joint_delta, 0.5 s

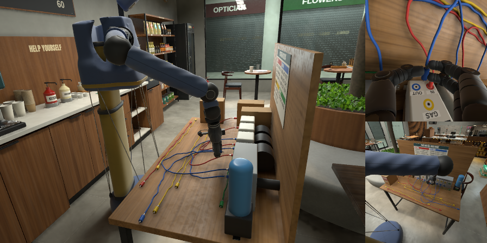R joints 73 76 -101 84 -52 13 14, 662 -681 76, 13 27 -95, 7 96 28, 6, tips 0 -15 158, 15 13 159, -15 13 160. Torso joints 918. Base. Camera 542 -1743 637, -5 94 -34, 100 4 -5

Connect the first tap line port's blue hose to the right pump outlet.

R471448502418531522499494t500518488i500486492m500482490 B500500499
